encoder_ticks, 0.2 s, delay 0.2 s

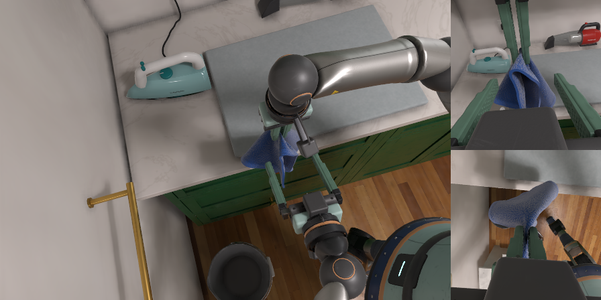R joints 127 11 -101 58 -62 106 -88, 492 -91 1237, 6 -6 -100, -71 -71 0, 7. L joints 131 34 -108 128 -136 37 -92, 441 -49 1233, 66 -67 -32, -71 -70 0, 80. Torso joints 375. Camera 396 175 1870, 25 -27 -93, -86 -50 -9
3493,2173,902,2714,1338,3259,1052,7,3544,2436,819,3502,506,2474,1003,80,375

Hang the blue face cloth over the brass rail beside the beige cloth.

3493,2173,902,2714,1339,3259,1052,5,3491,2383,826,3440,462,2473,1016,60,375
